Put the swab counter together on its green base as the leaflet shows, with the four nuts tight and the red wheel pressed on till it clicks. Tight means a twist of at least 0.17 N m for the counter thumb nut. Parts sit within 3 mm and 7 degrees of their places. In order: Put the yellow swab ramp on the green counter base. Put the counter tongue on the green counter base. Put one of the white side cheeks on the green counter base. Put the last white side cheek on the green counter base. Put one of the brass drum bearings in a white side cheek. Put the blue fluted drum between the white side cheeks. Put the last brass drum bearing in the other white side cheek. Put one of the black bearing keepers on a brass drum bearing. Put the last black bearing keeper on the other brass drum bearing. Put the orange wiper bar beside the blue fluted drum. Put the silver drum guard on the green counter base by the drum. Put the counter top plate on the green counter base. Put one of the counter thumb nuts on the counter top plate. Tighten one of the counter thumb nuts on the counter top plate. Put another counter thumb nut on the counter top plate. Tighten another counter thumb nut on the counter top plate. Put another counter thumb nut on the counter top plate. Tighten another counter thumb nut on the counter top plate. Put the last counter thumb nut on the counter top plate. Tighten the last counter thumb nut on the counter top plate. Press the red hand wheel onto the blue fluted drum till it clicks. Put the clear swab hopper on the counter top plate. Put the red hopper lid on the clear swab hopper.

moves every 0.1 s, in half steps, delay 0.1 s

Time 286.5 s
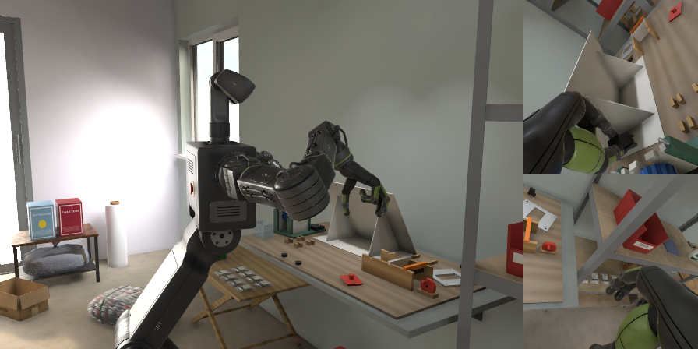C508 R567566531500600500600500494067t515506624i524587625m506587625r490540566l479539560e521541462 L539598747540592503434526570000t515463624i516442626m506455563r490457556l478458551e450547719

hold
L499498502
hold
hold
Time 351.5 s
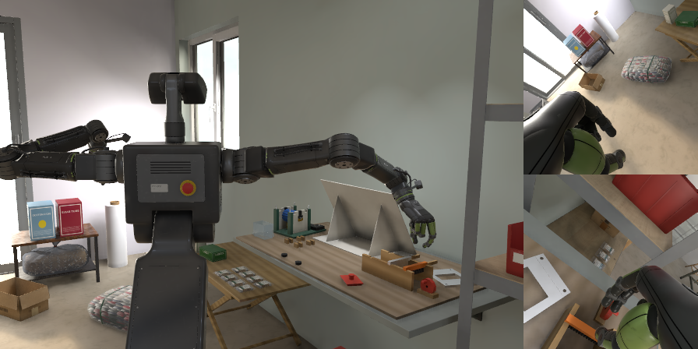C508 R630606596500600500554500416026t515526624i524567626m506567625r491540566l479539560e561530574 L348568669499600501537501407009t515471624i515436625m507456574r490460566l478461560e299542601

R480550491501502498500e501514496
R481556493e504518501
R488556498500502500500
R494548498
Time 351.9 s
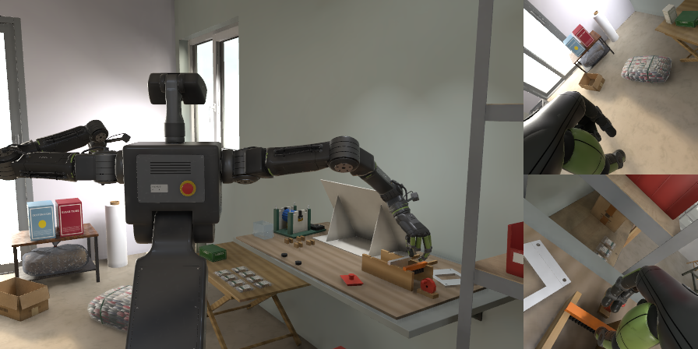C508 R627618594501600500552500415026t515526624i524567626m506567625r491540566l479539560e561532573 L348568669499600501537501407009t515471624i515436625m507456574r490460566l478461560e299542601

R497536501
R499524502
hold
R497500501
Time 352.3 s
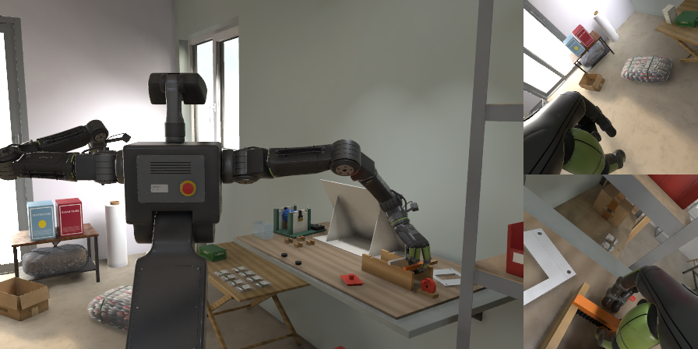C508 R627626594501600500552500415026t515526624i524567626m506567625r491540566l479539560e563535577 L348568669499600501537501407009t515471624i515436625m507456574r490460566l478461560e299542601

Ri500498500m500499500
Rt500504500i500494500m500495500
Ri500494500
Rt500504500i500493499m500495500
Rt500504500i500493499m500495500
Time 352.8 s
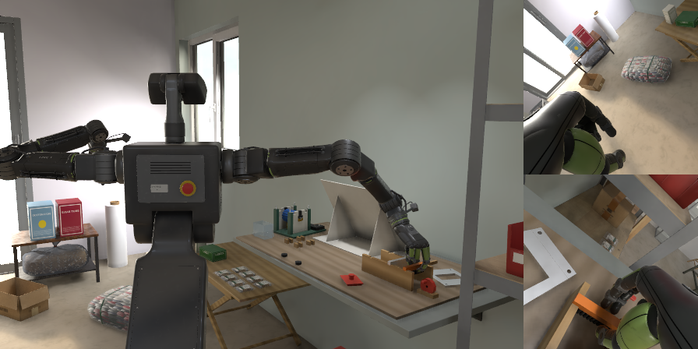C508 R626626594501600500552500414019t515529624i524563626m506563625r491540566l479539560e563535577 L348568669499600501537501407009t515471624i515436625m507456574r490460566l478461560e299542601

Rt500504500i500494500m500495500
Rt500504500i500496500m500495500
Rt500499500i500501500m500495500
Rt500499500m500495500
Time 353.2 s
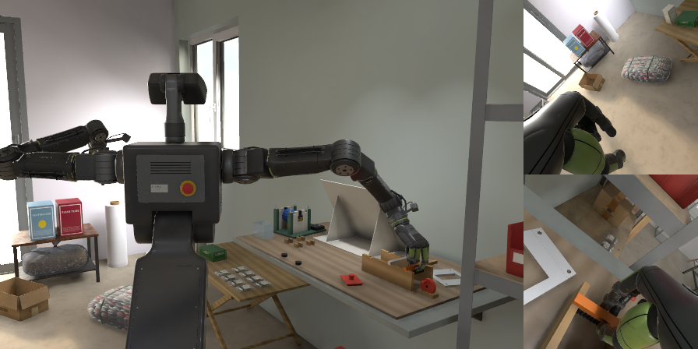C508 R627626594501600500552500414010t515532625i524557626m506558625r491540566l479539560e563535577 L348568669499600501537501407009t515471624i515436625m507456574r490460566l478461560e299542601

Rt500504499i500497499m500499499
Rt501510498i499495499m500498498r499500499l500500499
Rt501514496i499493498m499496497r500500497l501500497
Rt501513496i498493498m499494497
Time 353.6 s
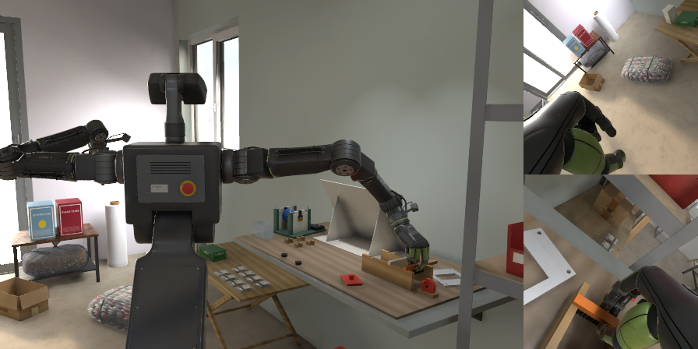C508 R627626594501600500552500414009t515532624i524556625m507556625r490540566l479539559e563535577 L348568669499600501537501407009t515471624i515436625m507456574r490460566l478461560e299542601

Rr500500497
Rr500500497l501500497
hold
Rr500500497
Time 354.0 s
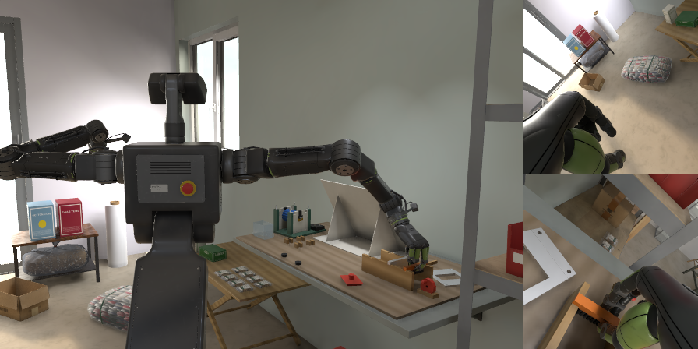C508 R627626594501600500552500414008t515533624i523556626m506556625r490540562l479539556e563535577 L348568669499600501537501407009t515471624i515436625m507456574r490460566l478461560e299542601

Rr500500497l500500498
hold
hold
Ri499493497r499501498l500501499
hold
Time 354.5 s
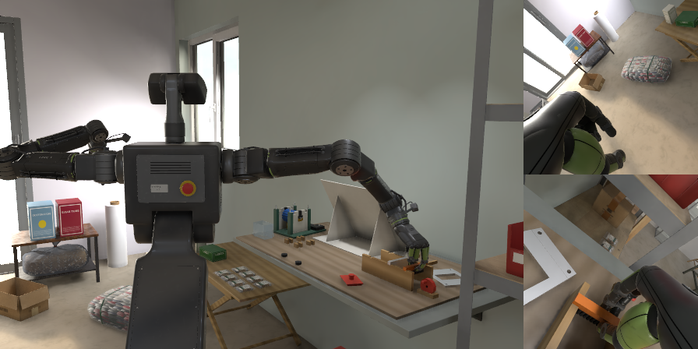C508 R626626594501600500552500414008t515533624i523556626m506556625r491540558l479539553e563535577 L348568669499600501537501407009t515471624i515436625m507456574r490460566l478461560e299542601

hold
Rr500501499l500501499
hold
hold
Rm500495498r500502499l500501499
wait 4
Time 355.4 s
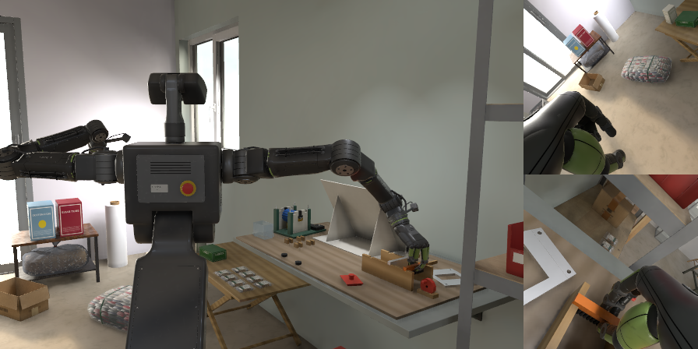C508 R627626594501600500552500414008t515533624i523556625m506556625r490543556l478542551e563535577 L348568669499600501537501407009t515471624i515436625m507456574r490460566l478461560e299542601

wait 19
Ri498492497
hold
hold
hold
hold
hold
hold
hold
R497476503
R497456503
R497442501
R497438503
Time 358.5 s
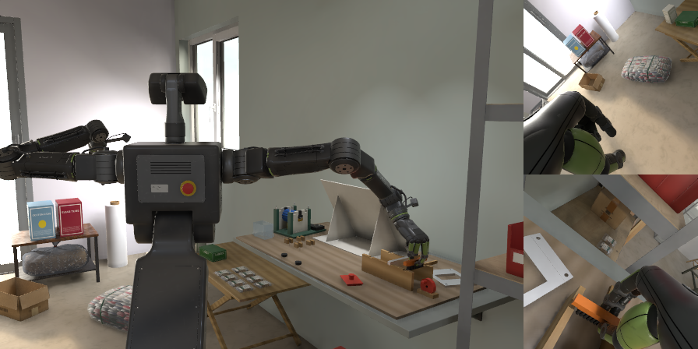C508 R626620594501600500552500414008t515533624i523555625m506556625r490543556l478542551e562533575 L348568669499600501537501407009t515471624i515436625m507456574r490460566l478461560e299542601

R491440514500494500500
R478446530500490500500i499492497m500496498
R459450560500480500500
R444452584500472500500
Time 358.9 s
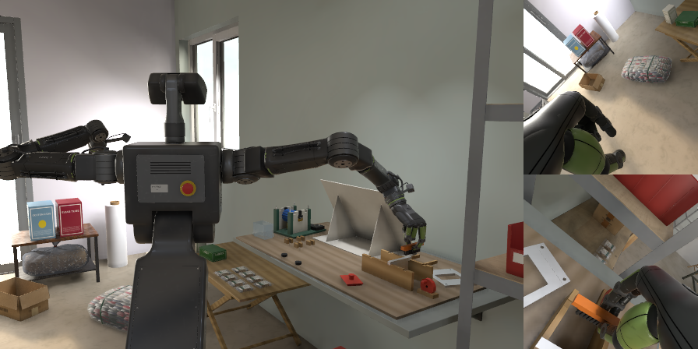C508 R623608599501600500556500417008t515533624i523555625m507556625r490543556l478542551e560529571 L348568669499600501537501407009t515471624i515436625m507456574r490460566l478461560e299542601

R433452597500468500500e498492499
R430452600500466500500
R431454603500464500500
R430460605499464502500
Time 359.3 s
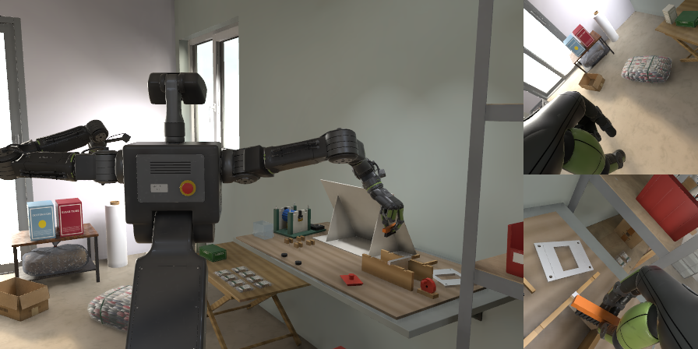C508 R610598619501600500575499434008t515533624i524555625m507557625r490543556l478542551e559526571 L348568669499600501537501407009t515471624i515436625m507456574r490460566l478461560e299542601

R428468606499466502500
R427478608499466502500
R427488608500464500500
R427494608502464501500
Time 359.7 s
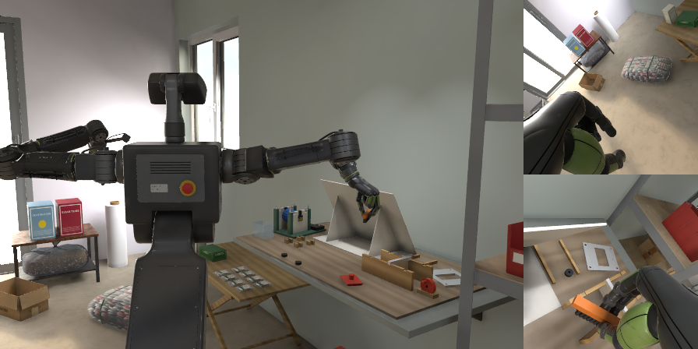C508 R595592642501600500589499455008t515533624i524555625m507557625r490543556l478542551e562528578 L348568669499600501537501407009t515471624i515436625m507456574r490460566l478461560e299542601

R425498609501466503500
R425498607500466500500
R425500607500466500500
R425500607500466500500
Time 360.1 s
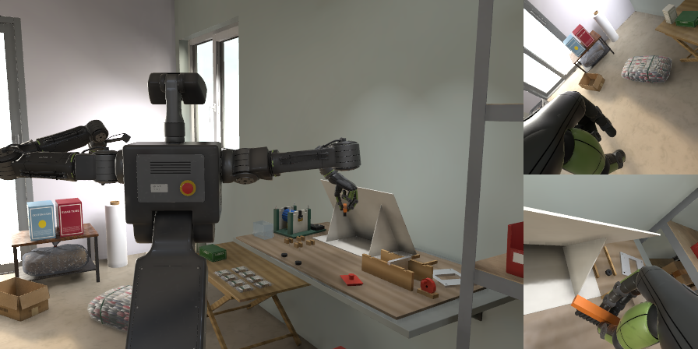C508 R580591665501600500598499480008t515533624i524555625m507557625r490543556l478542551e566535593 L348568669499600501537501407009t515471624i515436625m507456574r490460566l478461560e299542601

R427500608502464501500
R427498608502464501500
R428498606500466500500
R426500605500466500500e474540597
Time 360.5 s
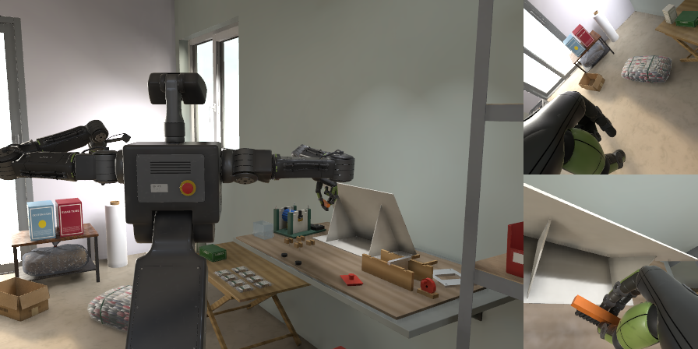C508 R565592689500600500600500506008t514533624i524555625m507557625r490543556l478542551e566547613 L348568669499600501537501407009t515471624i515436625m507456574r490460566l478461560e299542601

R426502605502466501500e467532592
R426504605503466499500e463528586
R426508605502464501500e454528587
R426510605502464501500e449522584
